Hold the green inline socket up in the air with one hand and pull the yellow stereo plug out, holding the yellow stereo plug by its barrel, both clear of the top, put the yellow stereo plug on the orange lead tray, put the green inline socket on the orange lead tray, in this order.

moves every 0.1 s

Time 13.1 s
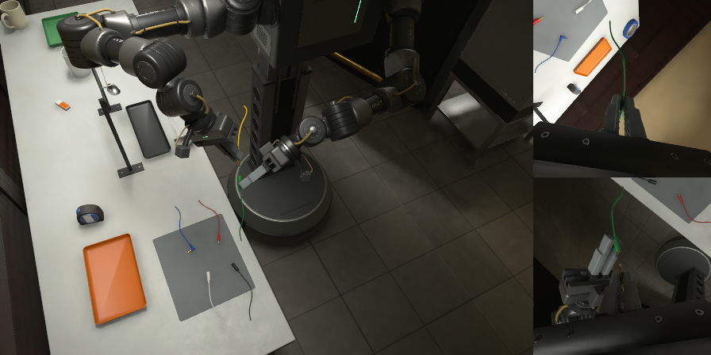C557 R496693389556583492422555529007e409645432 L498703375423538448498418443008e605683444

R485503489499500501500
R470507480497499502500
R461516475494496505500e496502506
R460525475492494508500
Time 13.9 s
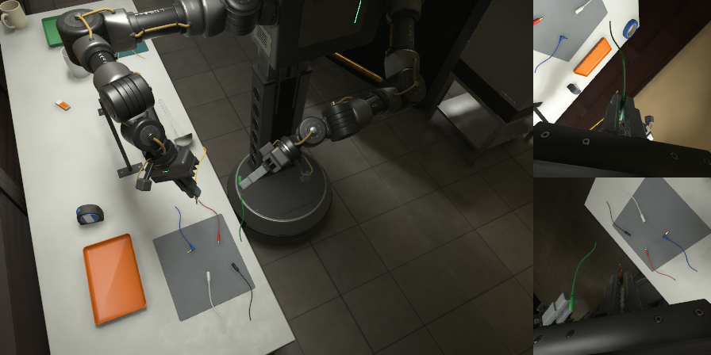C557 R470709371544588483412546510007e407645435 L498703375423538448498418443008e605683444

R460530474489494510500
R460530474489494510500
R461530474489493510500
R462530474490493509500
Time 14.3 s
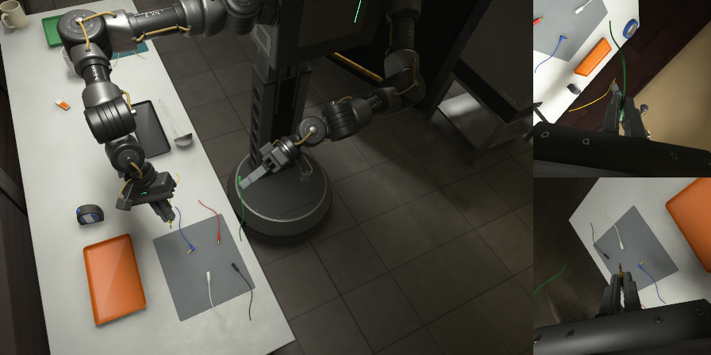C557 R452723359533590473406532493007e408646435 L498703375423538448498418443008e605683444

R462529474490493509500
R461529474489494510500
R460529474489494510500
R461529474489493509500
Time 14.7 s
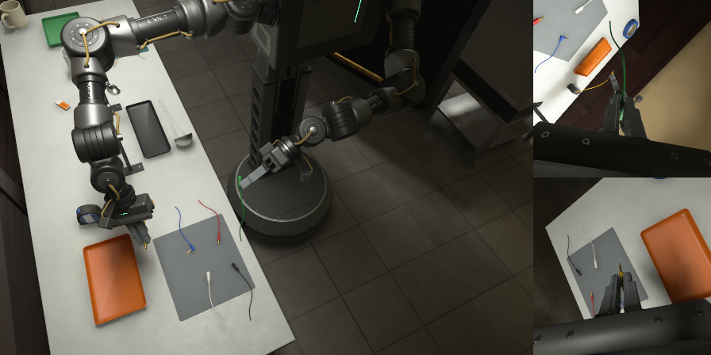C557 R438734350526590464404520482007e409648432 L498703375423538448498418443008e605683444

R462529474489493509500
R462529473489493510500
R462528474489494510500
R465527476490494509500
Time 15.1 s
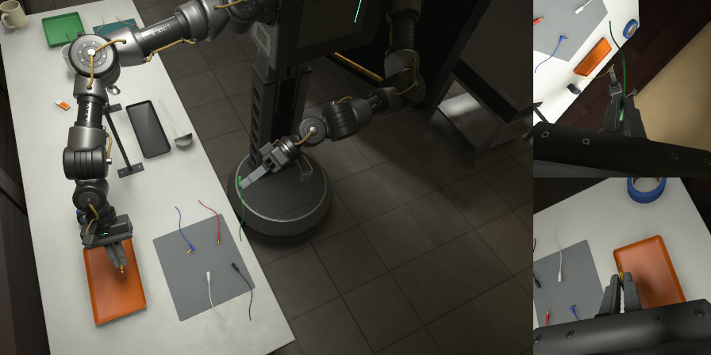C557 R422746339519587453405504470007e413654426 L498703375423538448498418443008e605683444

R478517484493496506500
R492506493
hold
hold
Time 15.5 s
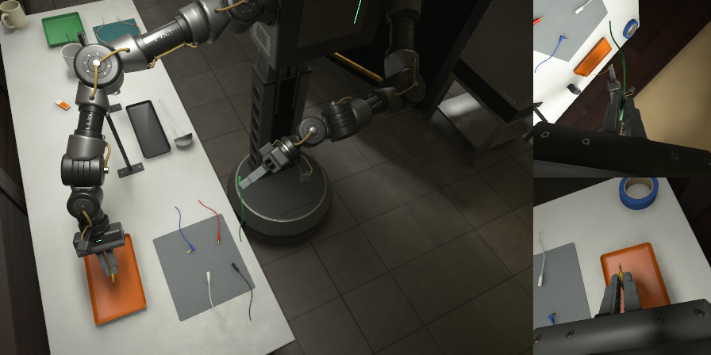C557 R416750334516584449406498467007e414658424 L498703375423538448498418443008e605683444

hold
R501500500
hold
R501501500
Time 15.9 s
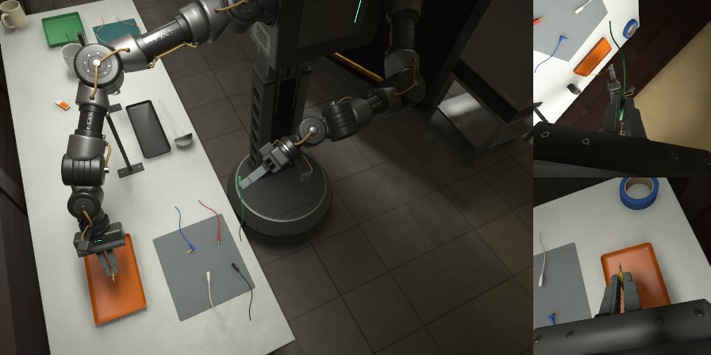C557 R416750334516584449406498467007e414658424 L498703375423538448498418443008e605683444

R502500500
hold
hold
hold
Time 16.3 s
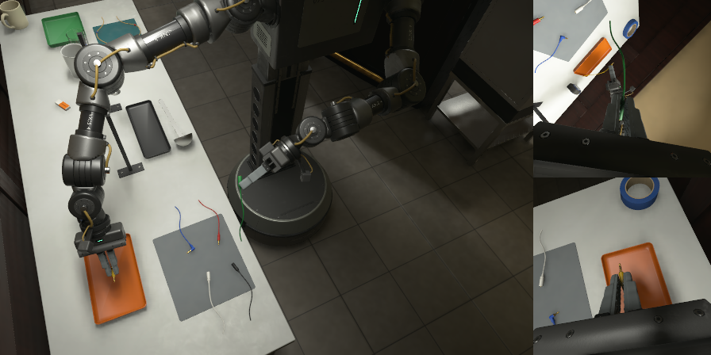C557 R416750334516584449406498467007e415658424 L498703375423538448498418443008e605683444

R501516496
R502533492
R504543490
R503542489
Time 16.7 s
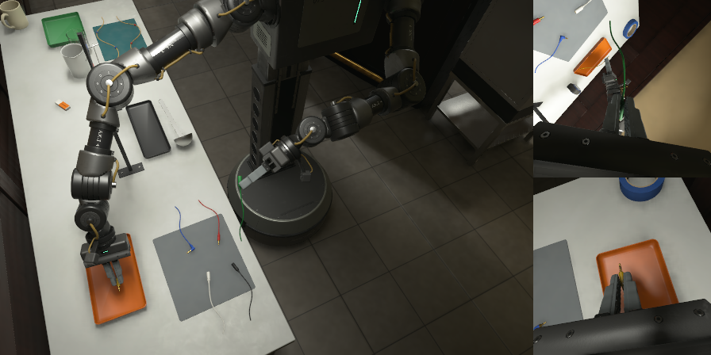C557 R417761332516584449406498466007e420666419 L498703375423538448498418443008e605683444

R503540491
R503535493
R502525496
R501514498
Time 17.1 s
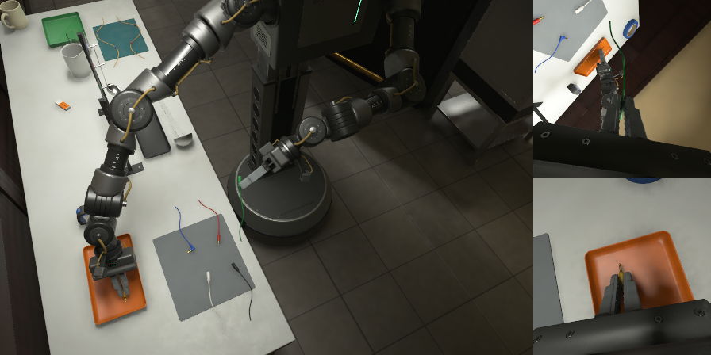C557 R418776328516584449406498467007e430680413 L498703375423538448498418443008e605683444

R499506500
R500503500500500500510
R500501500500500500509
R500500500
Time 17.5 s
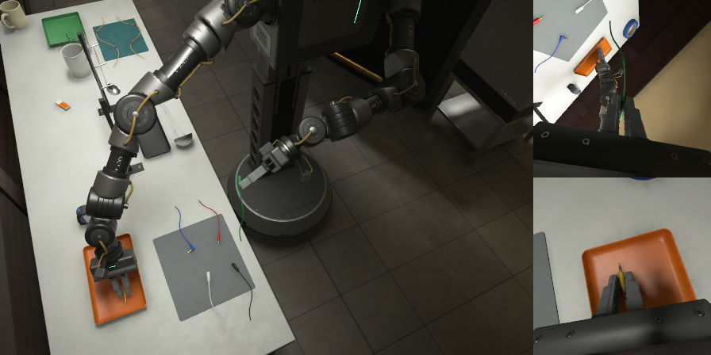C557 R418777328516584449406498467017e432682412 L498703375423538448498418443008e605683444

hold
hold
hold
hold
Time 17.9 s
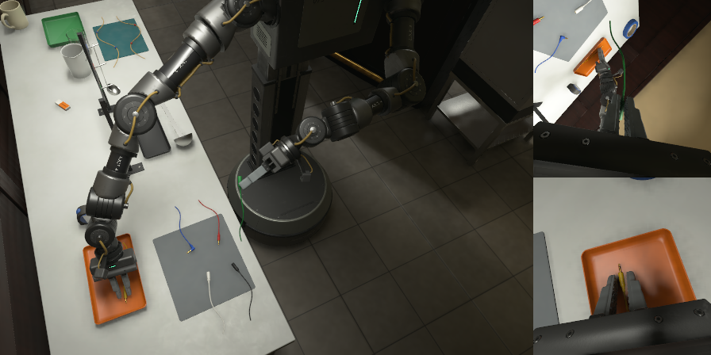C557 R418777328516584449406498467016e432682412 L498703375423538448498418443008e605683444

hold
R500499501
hold
hold
hold
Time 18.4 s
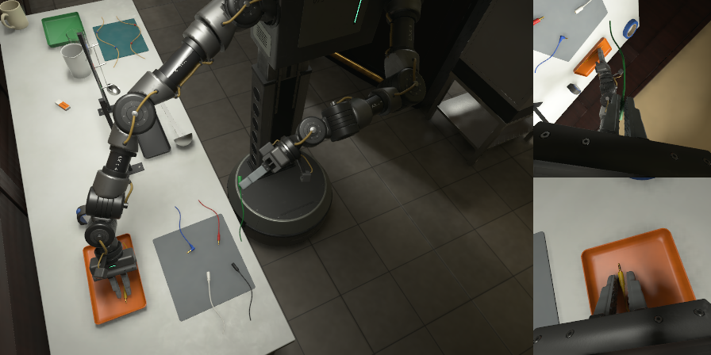C557 R418777328516584449406498467016e431682412 L498703375423538448498418443008e605683444

R502476502502502498500 L500504501503498504500e502502501
R506455504505504495500 L499508502507497508500e502507503
R514446512508507492500 L498510503508496511500e502513506
R526453520511509490500 L498510504508496511500e501515507
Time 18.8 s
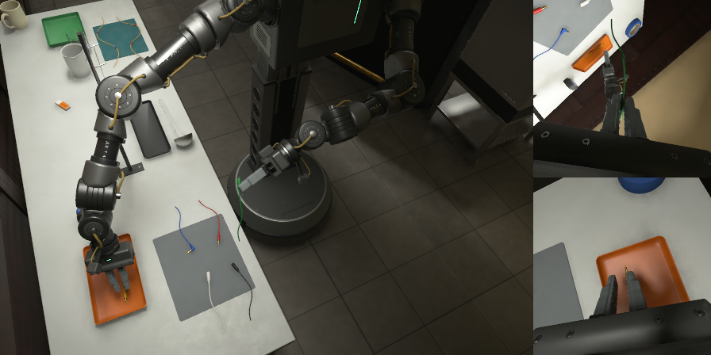C557 R421764330518586453404505472016e423669415 L497706375422534448507422437008e605686445

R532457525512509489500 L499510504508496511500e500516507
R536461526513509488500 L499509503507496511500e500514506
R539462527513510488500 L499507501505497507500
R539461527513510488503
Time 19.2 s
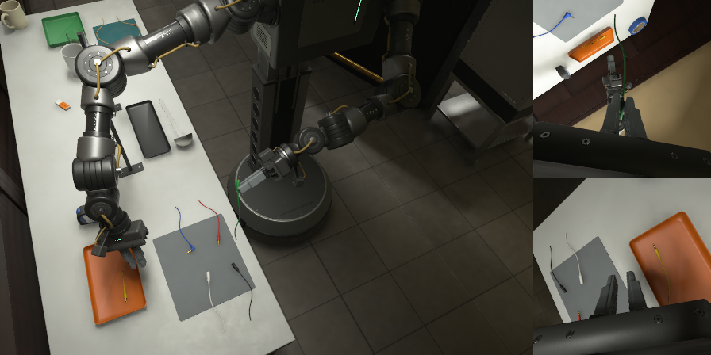C557 R434747341526590465404524489016e416657422 L497710376420528447521431431008e606691447

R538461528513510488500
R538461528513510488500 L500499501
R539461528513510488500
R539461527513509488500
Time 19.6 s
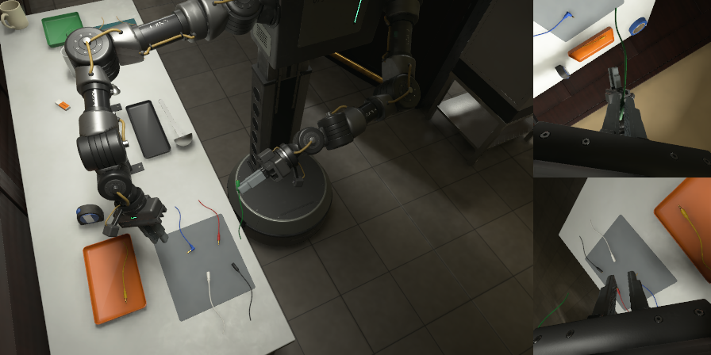C557 R450731352536590476408539508019e412650427 L497710376420528447521431431008e605691447

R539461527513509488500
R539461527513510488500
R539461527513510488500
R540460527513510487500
